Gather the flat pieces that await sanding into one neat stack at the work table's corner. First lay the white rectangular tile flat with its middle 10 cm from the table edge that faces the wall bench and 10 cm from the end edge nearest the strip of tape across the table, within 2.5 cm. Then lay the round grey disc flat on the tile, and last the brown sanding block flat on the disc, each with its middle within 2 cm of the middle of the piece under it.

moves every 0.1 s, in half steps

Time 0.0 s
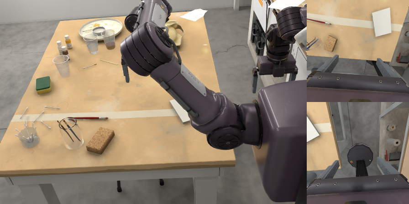C540 R588691481500600500600500499110e659605458 L481671481500600500600500499110e491596405

R501498498 L503498497
R503502497 L503502497
R503512497e498512501 L501510498e500512506
R501524498e498526501 L501522498e502524506
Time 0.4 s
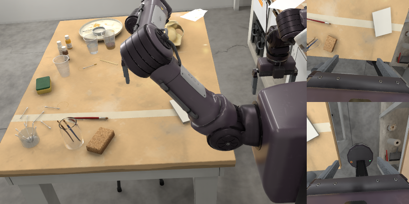C540 R588693481500600500600500499110e659606458 L480673481500600500600500499110e491597405

R501532498e498536501 L503532497e502536506
R502540499e499542502 L503540497e497542505
R504550499e497546505 L501550498e493546506
R501550498e497546505 L501548498e495544505
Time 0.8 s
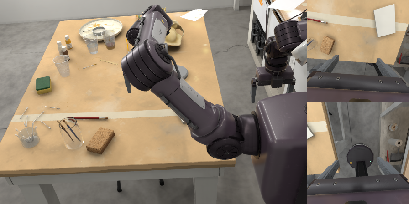C540 R588703481500600500600500499110e659616459 L480683481500600499600500499110e490606405

R501542498e497544503 L501540498e499540504
R501538498e498540501 L503536497e501538504
R503536497e498540501 L503534497e502538506
R503536497e498540501 L503536497e502540506
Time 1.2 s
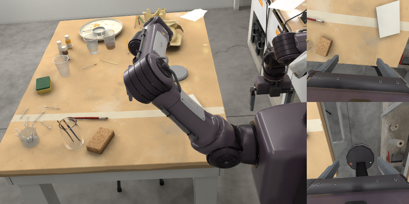C540 R588712481500600500600500499110e659625459 L481692481500600500600500499110e490615405

R501538498e498542501 L502538499e500540506
R501540498e498542501 L502538499e500540506
R501540498e498542501 L501538498e499540504
R502538499e498540501 L501538498e501540504
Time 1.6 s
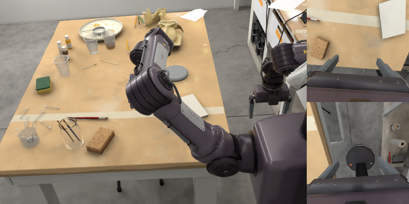C540 R588721481500600500600500499110e659634459 L480701481500600500600500499110e490624405

R501538498e498540501 L503538497e501540504
R503538497e498540501 L503538497e499540504
R503540497e499540502 L501538498e499540504
R502538499e498540501 L501536498e502538506
